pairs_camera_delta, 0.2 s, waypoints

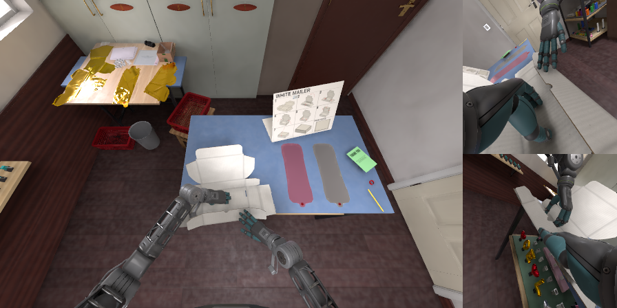R 118 387 767, -3 40 92, -72 -64 25, 31, tips 55 104 74, 26 140 101, 5 158 97, -20 151 89. L -64 254 813, -1 42 91, -100 6 -4, 55, tips 15 -11 125, 21 -80 126, 3 -83 126, -13 -83 122. Base. Head 0 64. Camera 1639, 0 -44 -90

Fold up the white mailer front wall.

R: position x=+0 y=+1 z=+2 rotation rx=-2.8 ry=+1.8 rz=-0.5 grip=-3 index index_x=+1 index_y=+3 index_z=-4 middle middle_x=-1 middle_y=-8 middle_z=+9 ring ring_x=-5 ring_y=-3 ring_z=+3 | L: position x=-7 y=+15 z=+11 rotation rx=-0.9 ry=-2.4 rz=+1.9 grip=+1 thumb thumb_x=+0 thumb_y=+0 thumb_z=+0 index index_x=+3 index_y=+1 index_z=+0 middle middle_x=+1 middle_y=-3 middle_z=+0 ring ring_x=+0 ring_y=+0 ring_z=+0 | base forward=+0 left=+0 turn_left=+0.0
